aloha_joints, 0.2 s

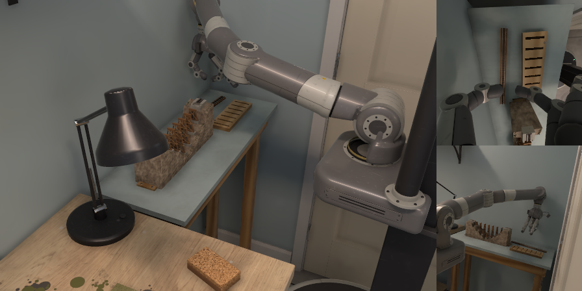R joints -11 80 -94 57 34 128 87, 709 -226 989, -9 0 -100, -100 1 9, 22, tips 0 -24 158, 30 125 157, 0 21 160, -30 125 157. Torso joints 743. Base. Camera -121 1131 1686, 43 -74 -52, -86 -51 3
[-0.185, 1.395, -1.642, 0.994, 0.594, 2.240, 1.510, 0.14, 0.000, -0.024, 0.158, 0.030, 0.125, 0.157, 0.000, 0.021, 0.160, -0.030, 0.125, 0.157, 0.743, 0.000, 0.000, 0.000]

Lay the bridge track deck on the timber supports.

[-0.140, 1.461, -1.649, 0.966, 0.702, 2.173, 1.545, 0.15, 0.000, -0.024, 0.158, 0.030, 0.124, 0.156, 0.000, 0.022, 0.160, -0.030, 0.124, 0.157, 0.744, 0.000, 0.000, 0.000]
